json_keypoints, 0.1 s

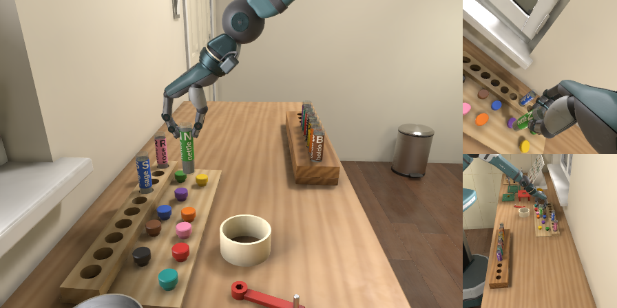R 668 222 167, 1 0 -100, 95 32 1, 19, tips 15 29 124, 24 63 125, 6 63 125. Base. Camera 257 750 394, 46 -80 -39, -87 -50 -1
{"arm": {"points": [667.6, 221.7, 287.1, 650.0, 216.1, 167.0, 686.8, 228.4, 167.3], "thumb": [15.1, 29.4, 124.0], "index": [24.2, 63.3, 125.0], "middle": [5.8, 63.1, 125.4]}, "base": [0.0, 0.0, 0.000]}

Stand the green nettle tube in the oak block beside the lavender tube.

{"arm": {"points": [664.0, 163.9, 287.0, 652.6, 160.8, 167.0, 675.7, 166.6, 167.0], "thumb": [16.4, 48.2, 118.2], "index": [22.8, 54.9, 122.2], "middle": [5.5, 53.5, 121.5]}}
